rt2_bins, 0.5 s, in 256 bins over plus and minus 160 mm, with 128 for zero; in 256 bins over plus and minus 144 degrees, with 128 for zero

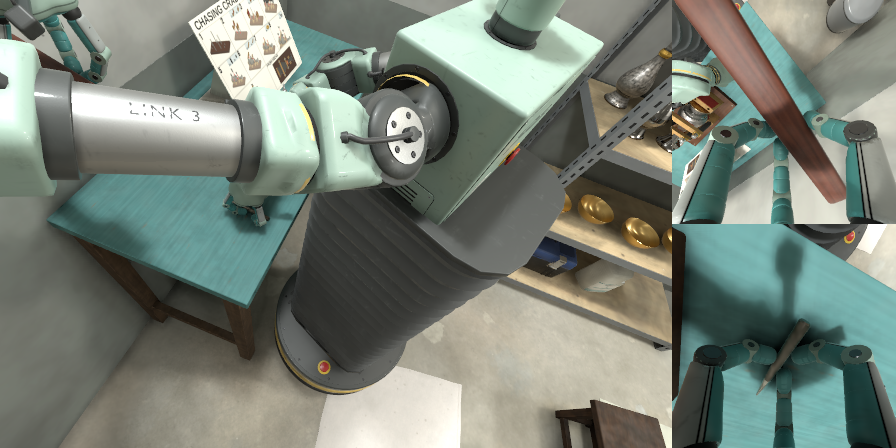R 312 198 799, 0 0 -100, -32 95 0, 20, tips 0 -18 132, 15 9 132, -16 9 132. L 407 401 1204, 0 0 -100, -22 98 0, 27, tips 0 33 147, 11 -11 142, -11 -11 143. Base. Camera -86 479 1522, 27 -50 -83, -70 -69 18

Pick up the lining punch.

0 128 128 131 128 128 128 217 128 128 128 127 128 128 129 127 128 128 128 128 128 128 128 234 128 128 128 128 128 128 128 128 128 128 128 128
